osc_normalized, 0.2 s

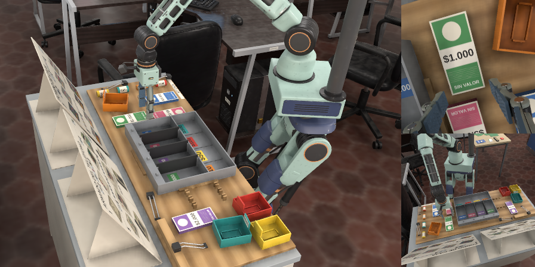R 556 41 57, 0 0 -100, 40 -92 0, 70. Base. Camera 453 1570 1103, -6 -80 -60, -100 2 7

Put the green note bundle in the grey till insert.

[-0.001, 0.001, -0.099, 0.000, 0.000, 0.000, -0.02, 0.000, 0.000, 0.000]
